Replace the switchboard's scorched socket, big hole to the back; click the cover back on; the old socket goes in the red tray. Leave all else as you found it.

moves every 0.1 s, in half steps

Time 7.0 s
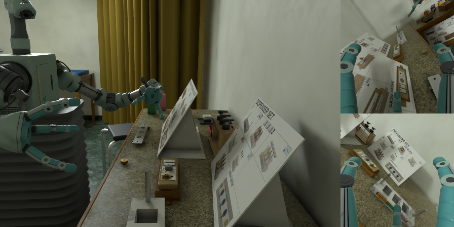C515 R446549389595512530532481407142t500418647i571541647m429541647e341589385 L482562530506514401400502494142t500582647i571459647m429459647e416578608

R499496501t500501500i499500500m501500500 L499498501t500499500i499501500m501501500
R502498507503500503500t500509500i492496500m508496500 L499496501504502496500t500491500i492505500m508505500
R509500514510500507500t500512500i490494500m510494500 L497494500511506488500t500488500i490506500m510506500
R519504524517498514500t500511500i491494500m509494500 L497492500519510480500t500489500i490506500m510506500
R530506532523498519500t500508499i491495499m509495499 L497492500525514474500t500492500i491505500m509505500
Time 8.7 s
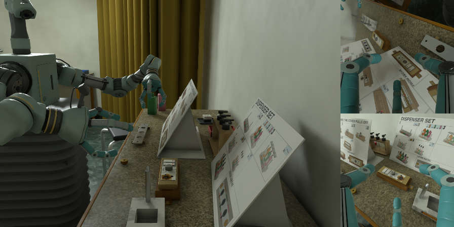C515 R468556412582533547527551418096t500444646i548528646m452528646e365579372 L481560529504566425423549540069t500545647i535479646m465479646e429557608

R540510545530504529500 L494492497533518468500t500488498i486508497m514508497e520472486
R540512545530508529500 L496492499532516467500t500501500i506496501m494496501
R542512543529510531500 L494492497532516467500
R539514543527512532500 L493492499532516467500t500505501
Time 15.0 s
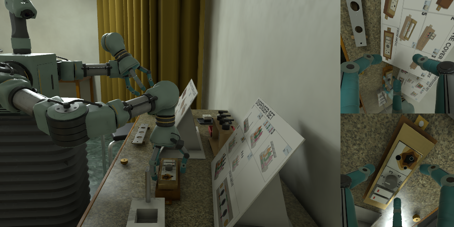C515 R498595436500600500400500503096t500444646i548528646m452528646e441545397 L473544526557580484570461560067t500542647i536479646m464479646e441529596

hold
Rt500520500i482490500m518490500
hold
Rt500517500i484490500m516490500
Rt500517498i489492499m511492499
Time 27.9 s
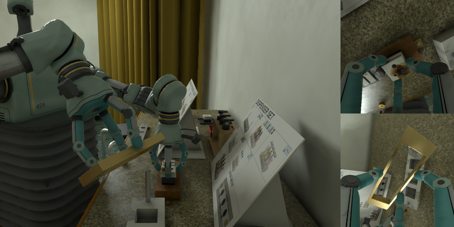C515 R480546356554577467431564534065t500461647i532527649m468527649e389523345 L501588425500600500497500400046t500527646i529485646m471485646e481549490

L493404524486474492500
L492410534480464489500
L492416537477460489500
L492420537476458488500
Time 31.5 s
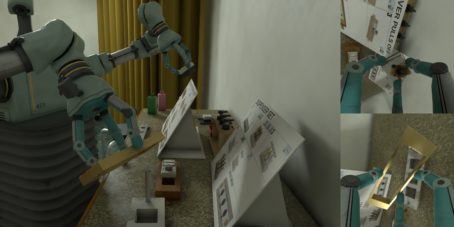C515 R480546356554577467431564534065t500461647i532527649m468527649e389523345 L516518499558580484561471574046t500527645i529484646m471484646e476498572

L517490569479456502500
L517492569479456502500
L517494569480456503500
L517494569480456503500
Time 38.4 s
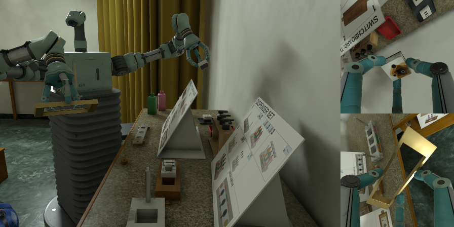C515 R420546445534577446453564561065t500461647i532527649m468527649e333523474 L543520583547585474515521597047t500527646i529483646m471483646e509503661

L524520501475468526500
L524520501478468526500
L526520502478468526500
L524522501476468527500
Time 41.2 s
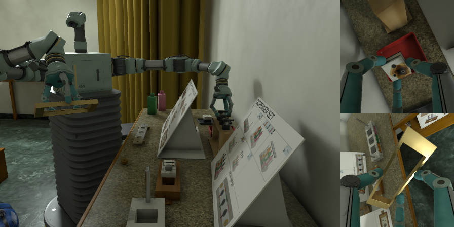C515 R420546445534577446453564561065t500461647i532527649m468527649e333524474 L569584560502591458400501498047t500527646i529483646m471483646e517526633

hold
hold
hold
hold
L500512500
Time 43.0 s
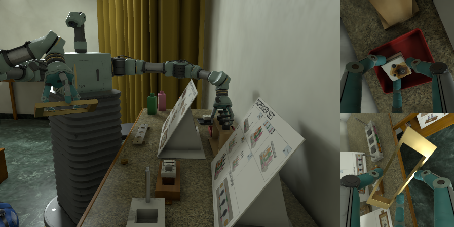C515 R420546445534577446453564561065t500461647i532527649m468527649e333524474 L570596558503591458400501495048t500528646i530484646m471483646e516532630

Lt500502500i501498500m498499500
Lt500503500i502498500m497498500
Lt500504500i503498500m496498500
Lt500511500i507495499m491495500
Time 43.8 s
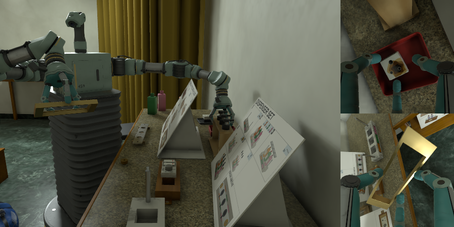C515 R420546445534577446453564561065t500461647i532527649m468527649e333524474 L570595557503591458400501495069t500541646i537478646m463478646e516532629

L500482506
L499464510m493497501
L493444527504498501500
L488436553510498501500m504502501
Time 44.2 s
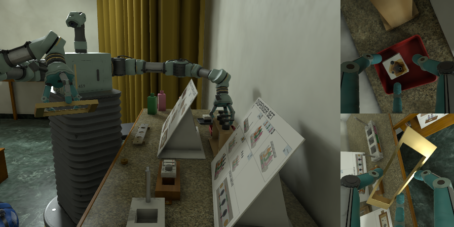C515 R420546445534577446453564561065t500461647i532527649m468527649e333524474 L570592559503591459400500494074t500541646i537479647m455475647e517530631

L482444582517498503500m508504500
L478460606523498502500
L472478621527498504500e494470572
L470490626530496504500
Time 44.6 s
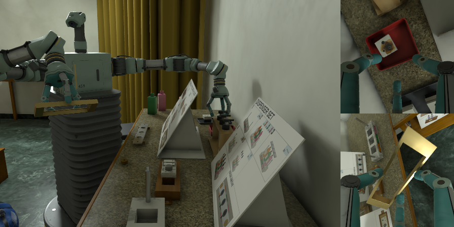C515 R420546445534577446453564561065t500461647i532527649m468527649e333524474 L567584574502595469400500493069t500541646i537479647m463478647e516524643

L467502626531496505500
L464510624533496504500
L464514618533498504500
L464514610531498502500
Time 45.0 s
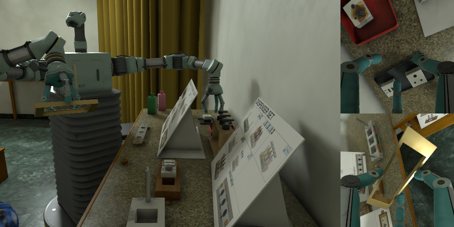C515 R420546445534577446453564561065t500461647i532527649m468527649e333524474 L562586595501599486400500491068t500541646i537479647m463479647e514522656

L469514592527498504500
L476510571520498502500
L485506544513498501500
L492500523
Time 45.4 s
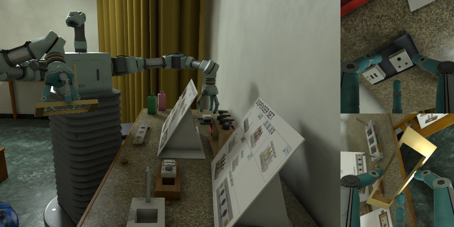C515 R420546445534577446453564561065t500461647i532527649m468527649e333524474 L558588608500600499401500490068t500541646i537479647m463479647e512523663

hold
hold
hold
L492508500
L486520497
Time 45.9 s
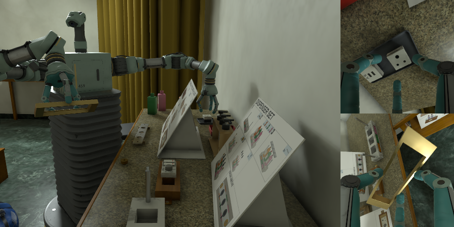C515 R420546445534577446453564561065t500461647i532527649m468527649e333524474 L558589609500600500401500489068t500541646i537479647m463479647e512523663

L484532499
L489534500
L494532500
L497526500
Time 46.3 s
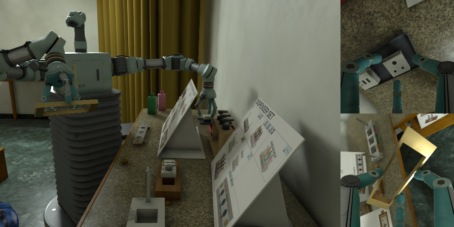C515 R420546445534577446453564561065t500461647i532527649m468527649e333524474 L556594609500600500401500489068t500541646i537479647m463479647e512525664

L497518500
hold
L497500500500500500500
hold
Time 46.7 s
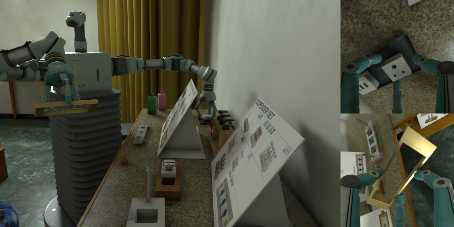C515 R420546445534577446453564561065t500461647i532527649m468527649e333524474 L556597609500600500401500489068t500541646i537479647m463479647e512526663

hold
Lt500497501i496502500m504502500
Lt500489501i490506500m510506500
Lt500489500i490506500m511506500
Lt500487500i489506500m511506500
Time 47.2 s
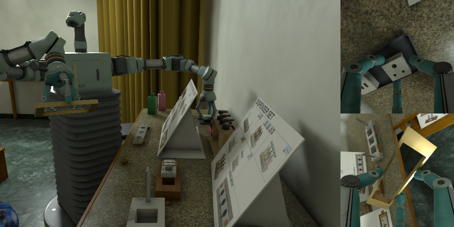C515 R420546445534577446453564561065t500461647i532527649m468527649e333524474 L556597609500600500401500489053t500533647i531483647m469483647e512526663

Li498501499m502501499
Lt500498499i494502498m506503498
Lt500494497i487506495m513507495
Lt500490495i481510493m519510493
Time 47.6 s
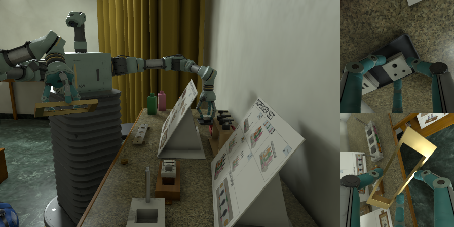C515 R420546445534577446453564561065t500461647i532527649m468527649e333524474 L556597609500600500401500489049t500529647i530484647m470484647e512526663

L499494501
L497476500
L499452501500502500500
L497426503500510494500
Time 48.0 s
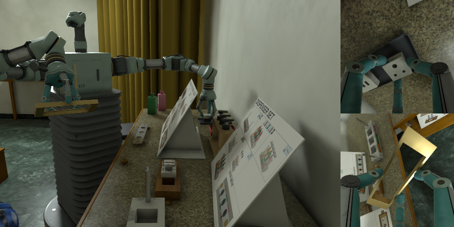C515 R420546445534577446453564561065t500461647i532527649m468527649e333524474 L556595609500600500401500489047t500528646i529484646m470485647e512525663

L500408506503520489500m519508493
L500402508503530483500e490470519
L503404508502538480500e489472520
L502408510504542479500
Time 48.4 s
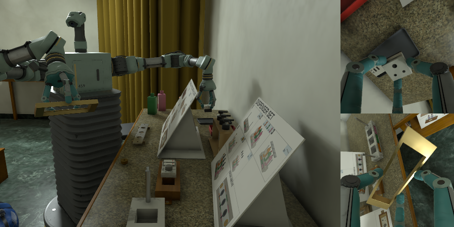C515 R420546445534577446453564561065t500461647i532527649m468527649e333524474 L557580610507600500400507504047t500528646i529485646m471484647e511520667

L503412508504542479500
L502414507505542477500
L500416506505542477500
L496418501507544479500
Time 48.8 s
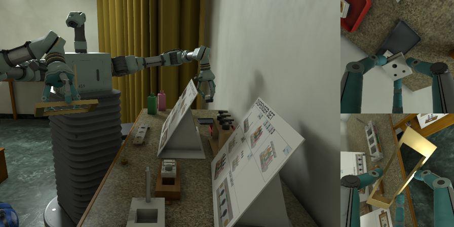C515 R420546445534577446453564561065t500461647i532527649m468527649e333524474 L558566611520598499406519528047t500528646i529485646m471484646e509518671

L494420500508544480500
L493424496510544481500i482507493m518507493
L491426494510542481500
L489428492511542483500
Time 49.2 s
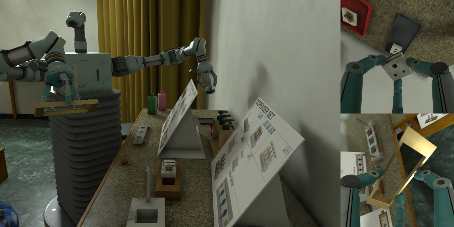C515 R420546445534577446453564561065t500461647i532527649m468527649e334524474 L558554611530595497418527551047t500528646i529485646m471484646e508516672

L487430490512542481500
L486432489514544483500
L486434489514544483500
L486434486514544483500
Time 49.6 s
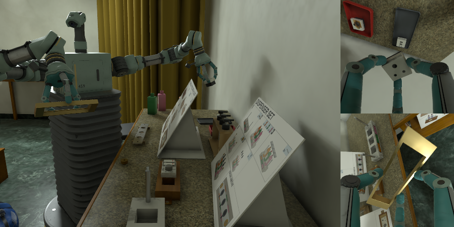C515 R420546445534577446453564561065t500461647i532527649m468527649e334524474 L557543609539592495437530571047t500528646i529485646m471484646e507514672

L484436485514542483500
L483438483514542483500
L481440482514542483500
L480442478515544484500
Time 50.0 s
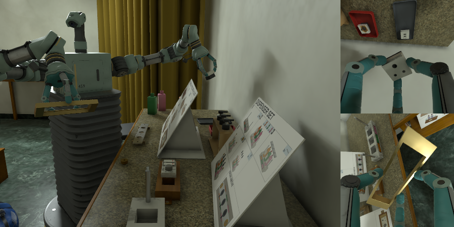C515 R420546445534577446453564561065t500461647i532527649m468527649e334524474 L554533606546588492459529586047t500528646i529485646m471484646e507511671

L477446475515544484500i481506494m519506494
L475450471515544484500
L473454468515542484500
L470456462515542484500
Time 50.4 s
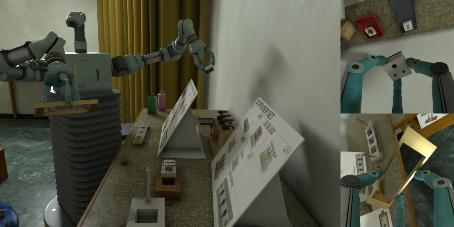C515 R420546445534577446453564561065t500461647i532527649m468527649e334524474 L551525601551585488484524596047t500527646i529484646m471484646e507508669

L468460458515542484500e502476477
L465466453514544486500
L464470448515544487500
L462476447515544487500
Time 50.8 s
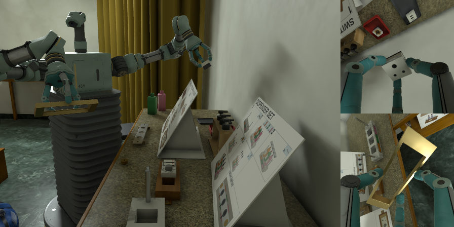C515 R420546445534577446453564561065t500461647i532527649m468527649e334524474 L546519594555582482510516598047t500527645i529484646m471484646e508505666

L462478447515540487500
L468480455511534488500
L473482465508528491500
L483488480506518494500
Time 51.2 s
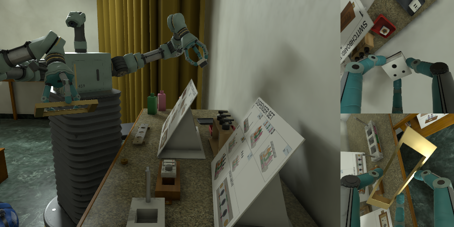C515 R420546445534577446453564561065t500461647i532527649m468527649e333524474 L541516585556580476531507595047t500527645i529484646m471484646e509502662

hold
L496496499
hold
hold
B501498501
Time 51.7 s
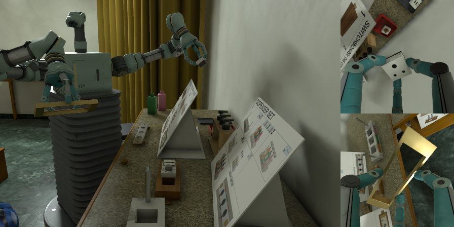C515 R420546445534577446453564561065t500461647i532527649m468527649e333524474 L540516584555579475535505594047t500527645i529484646m471484646e509502661

B504494504
B509486509
B514479513
B519471518
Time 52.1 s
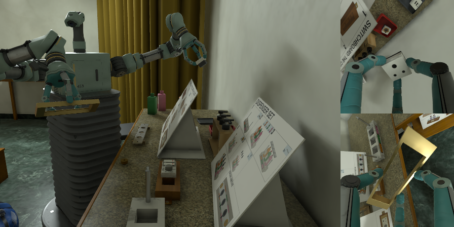C515 R422545441535577447451564560065t500461647i532527649m468527649e335524468 L540516583556579476532506594047t500527645i529484646m471484646e506502658

B523464522
B527458526
Lt500492497i480506493m520506493 B531453529
B535448533
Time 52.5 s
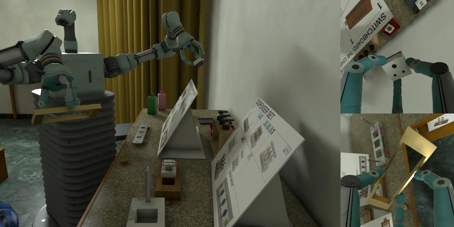C515 R428546425539577450448564557065t500461647i532527649m468527649e339524446 L535516575558579480526505596047t500527645i529484646m471484646e497502648

B538444536
B540441537
B541439538
B542437539
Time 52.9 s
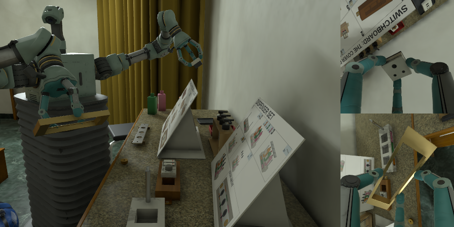C515 R440546404544577454442564551065t500461647i532527649m468527649e350524416 L531516564559579486516505599047t500527645i529484646m471484646e485502633

B543437540
B543438540
B542439539
B539441537
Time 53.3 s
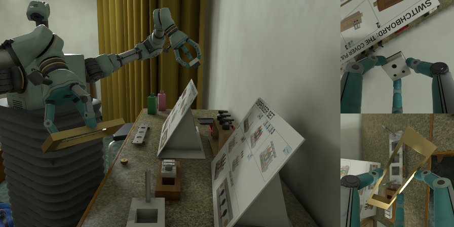C515 R455546382549577459437564544065t500461647i532527649m468527649e364524384 L528516551560579493505505600047t500527645i529484646m471484646e475502615

B537444535
B534449532
B531454529
B527459526
